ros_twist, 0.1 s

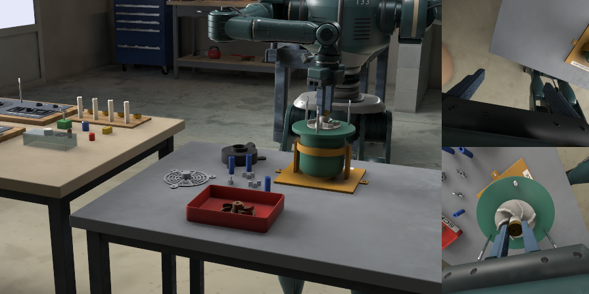R 394 -15 198, 0 0 -100, -87 50 0, 24. L 299 373 310, 0 0 -100, 0 -100 0, 110. Base. Camera 2080 114 599, -93 -23 -29, -24 97 0

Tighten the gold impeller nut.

right_twist: {linear: {x: 0.002, y: -0.004, z: 0.001}, angular: {x: 0.00, y: 0.00, z: -0.34}}
right_gripper: {position: 0.000}
left_twist: {linear: {x: 0.000, y: 0.000, z: 0.000}, angular: {x: 0.00, y: 0.00, z: 0.00}}
left_gripper: {position: 0.110}
cmd_vel: {linear: {x: 0.000, y: 0.000}, angular: {z: 0.00}}
